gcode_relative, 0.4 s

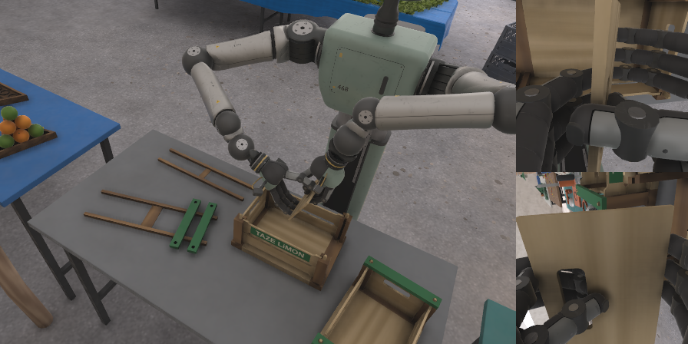R 469 -14 1042, 1 92 -40, -1 -40 -92, 104, tips 0 -63 145, 23 58 147, 0 58 147, -23 58 147. L 445 -2 1053, -1 -27 -96, -2 -96 27, 0, tips 0 11 144, 23 -7 146, 0 -7 146, -23 -6 146. Base. Camera 1181 179 1827, -65 -32 -69, -49 87 6

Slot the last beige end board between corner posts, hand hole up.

T1 G91 G1 X0.5 Y-0.2 Z3.4 A0.0 B0.0 C0.0 S106.2
T1 M100 (thumb) 0.0 -27.6 -1.5
T1 M100 (index) 0.0 15.1 -1.0
T1 M100 (middle) 0.0 15.1 -1.0
T1 M100 (ring) 0.0 14.0 -1.0
T2 G91 G1 X-0.3 Y-0.2 Z3.3
